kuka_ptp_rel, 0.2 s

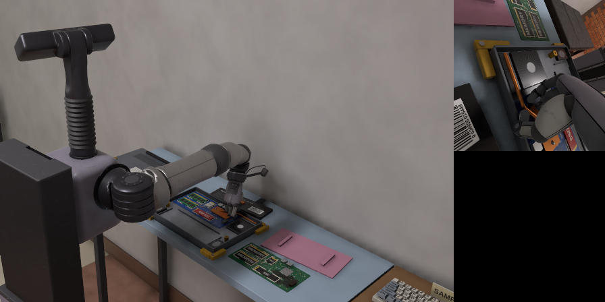R joints 94 6 46 43 130 91 6, 552 -100 18, 18 7 -98, -92 -35 -19, 8, tips 14 24 89, 15 53 91, 6 37 61, -8 34 54. Torso joints 742. Base. Camera -699 -1060 991, 70 57 -43, 64 -77 3

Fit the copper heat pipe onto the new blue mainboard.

PTP_REL {A1 1.29, A2 0.76, A3 0.08, A4 1.91, A5 -0.12, A6 -0.09, A7 0.19}
GRIP(12.4)
SET_thumb({thumb_x 0.3, thumb_y 0.2, thumb_z 0.9})
